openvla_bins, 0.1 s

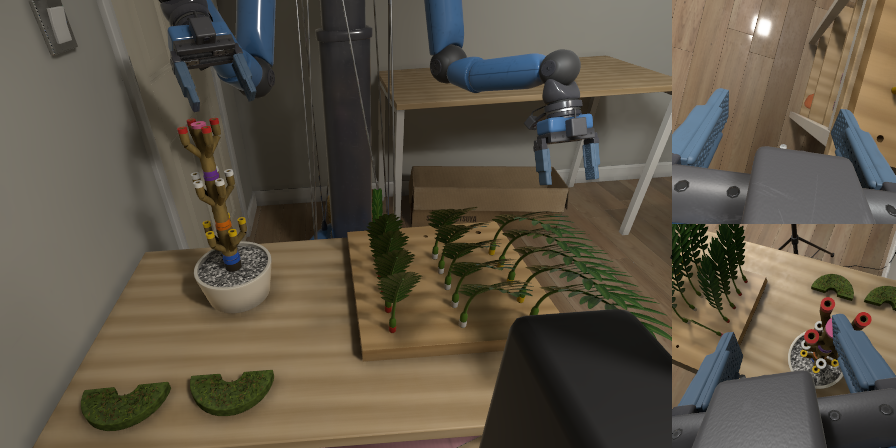R -184 -209 657, 41 90 -16, -85 31 -42, 83. L 489 -100 851, 12 99 6, -99 13 -9, 94. Base. Camera 1264, -6 -84 -55

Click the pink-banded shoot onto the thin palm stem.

144 131 134 127 138 133 129 128 128 128 128 128 128 255 128 128 128
